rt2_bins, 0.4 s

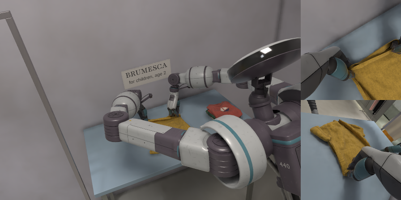R 838 -22 37, 12 -21 -97, -48 85 -24, 0, tips 22 52 153, 31 66 156, 6 62 154. L 863 199 34, -43 -6 -90, -90 14 42, 0, tips 23 -49 154, 32 -65 156, 9 -62 156. Base. Camera -385 609 1030, 80 -30 -53, -42 -90 -13

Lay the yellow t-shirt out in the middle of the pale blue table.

0 129 127 128 129 128 128 255 126 106 136 129 146 135 128 143 132 129 127 128 127 122 128 255 126 150 136 129 109 134 127 113 132 128 128 128
